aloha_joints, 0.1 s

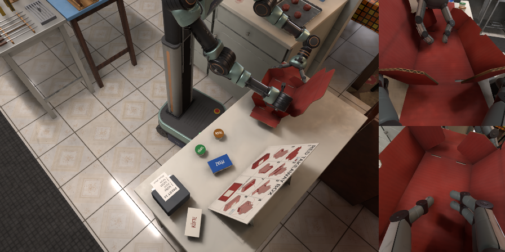R joints 29 -9 47 33 -84 -24, 522 -4 863, -13 64 -76, 93 34 13, 30, tips 0 -24 146, 12 23 146, -12 24 147. L joints 24 8 47 63 -86 -20, 509 123 865, -3 -83 -56, -100 4 0, 126, tips 0 102 126, 12 -103 128, -12 -102 129. Torso joints 852. Base. Camera 587 -954 2024, -27 41 -87, 83 56 1
[0.423, 0.142, 0.820, 1.102, -1.503, -0.345, 1.00, 0.000, 0.102, 0.126, 0.012, -0.103, 0.128, -0.012, -0.102, 0.129, 0.512, -0.149, 0.827, 0.581, -1.460, -0.423, 0.24, 0.000, -0.024, 0.146, 0.012, 0.023, 0.146, -0.012, 0.024, 0.147, 0.852, 0.000, 0.000, 0.000]

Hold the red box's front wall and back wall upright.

[0.347, 0.136, 0.933, 1.113, -1.474, -0.280, 1.00, 0.000, 0.101, 0.126, 0.012, -0.103, 0.128, -0.012, -0.102, 0.129, 0.526, -0.150, 0.768, 0.575, -1.445, -0.425, 0.22, 0.000, -0.025, 0.145, 0.012, 0.023, 0.147, -0.012, 0.017, 0.147, 0.851, 0.000, 0.000, 0.000]
